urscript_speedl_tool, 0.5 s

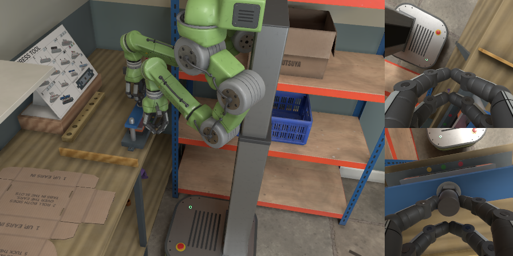R -216 829 1274, 0 100 0, -32 0 -95, 19, tips 19 -17 147, 18 18 146, -18 5 143, -18 -6 142. L -114 823 1047, 0 100 0, -97 0 -24, 0, tips 18 8 145, 18 -5 146, -18 -6 146, -18 7 146. Base. Camera 985, 2 62 79, 100 -3 0

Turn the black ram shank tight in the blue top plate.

speedl(in_tool([0.019, -0.033, 0.000, 0.00, 0.00, 2.12]), a=5) # right
rq_move(247) # right
set_thumb([0.000, 0.000, 0.000]) # right
set_index([0.000, 0.000, 0.000]) # right
set_middle([0.000, 0.000, 0.000]) # right
set_ring([0.000, 0.000, 0.000]) # right
speedl(in_tool([0.000, 0.000, 0.000, 0.00, 0.00, 0.00]), a=5) # left
rq_move(255) # left
set_thumb([0.000, 0.000, 0.000]) # left
set_index([0.000, 0.000, 0.000]) # left
set_middle([0.000, 0.000, 0.000]) # left
set_ring([0.000, 0.000, 0.000]) # left
set_base([0.000, 0.000, 0.000])
